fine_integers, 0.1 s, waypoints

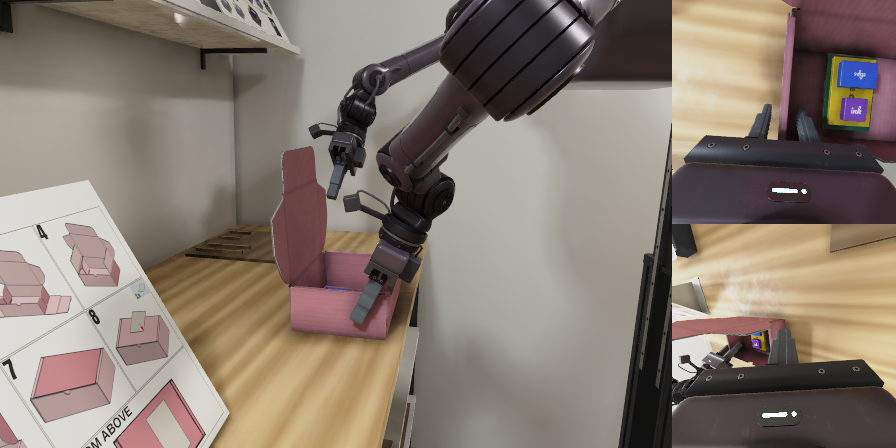R 500 -277 973, 20 52 -83, -4 -84 -53, 0. L 402 70 846, 42 -3 -91, -7 -100 0, 35. Base. Camera 339 825 1137, 13 -97 -20, -99 -14 2
50046,-27674,97293,-25703,1233,-2391,0,40238,6958,84572,30531,-1101,6734,3503,0,0,0

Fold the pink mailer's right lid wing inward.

52762,-26885,96893,-25297,1284,-1491,16,40238,6958,84172,30504,-1129,6727,3,19,15,-2
